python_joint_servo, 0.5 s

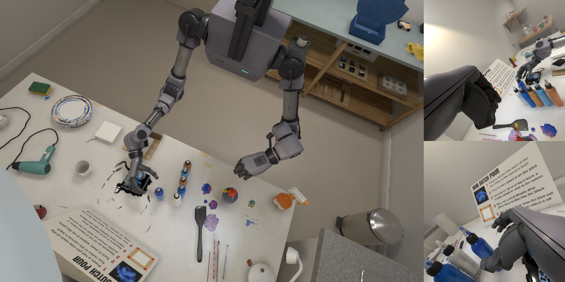R joints 18 4 80 61 -47 15, 630 -124 866, 18 91 -38, 98 -19 0, 71, tips 15 4 124, 24 90 125, 5 90 125, -15 89 122, -37 89 109. L joints 16 26 137 56 -86 -7, 480 201 1084, 27 -26 -93, -65 66 -37, 0, tips 21 -44 80, 20 -47 125, 5 -44 74, -11 -40 66, -27 -38 60. Torso joints 462. Base. Camera 849 126 1914, -47 -7 -88, -40 90 14
right.servo_j([0.312, 0.068, 1.393, 1.068, -0.822, 0.260])
right.gripper.move(0.071)
right.move_thumb(0.015, 0.004, 0.124)
right.move_index(0.024, 0.090, 0.125)
right.move_middle(0.005, 0.090, 0.125)
right.move_ring(-0.015, 0.089, 0.122)
right.move_little(-0.037, 0.089, 0.109)
left.servo_j([0.271, 0.450, 2.383, 0.983, -1.502, -0.128])
left.gripper.move(0.000)
left.move_thumb(0.021, -0.044, 0.080)
left.move_index(0.020, -0.047, 0.125)
left.move_middle(0.005, -0.044, 0.074)
left.move_ring(-0.011, -0.040, 0.066)
left.move_little(-0.027, -0.038, 0.060)
torso.move(0.462)
base.move(0.000, 0.000, 0.000)

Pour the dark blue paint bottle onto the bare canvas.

right.servo_j([0.335, 0.069, 1.332, 1.116, -0.823, 0.197])
right.move_little(-0.038, 0.090, 0.109)
left.servo_j([0.271, 0.451, 2.382, 0.985, -1.501, -0.127])
left.move_index(0.021, -0.048, 0.125)
